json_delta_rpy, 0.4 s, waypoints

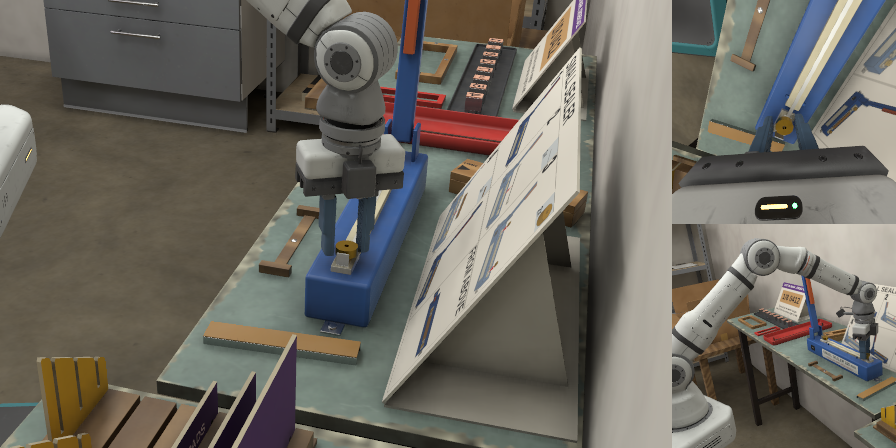R 617 -303 84, -1 1 -100, 98 18 -1, 31. Base. Camera 506 -1198 592, 10 88 -47, 100 -9 4

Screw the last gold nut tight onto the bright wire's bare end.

{"arm": {"position": {"x": -0.7, "y": 0.1, "z": 0.5}, "rotation": {"roll": -0.1, "pitch": -0.4, "yaw": 20.9}}, "base": {"forward": -0.4, "left": 0.0, "turn_left": 0.0}}
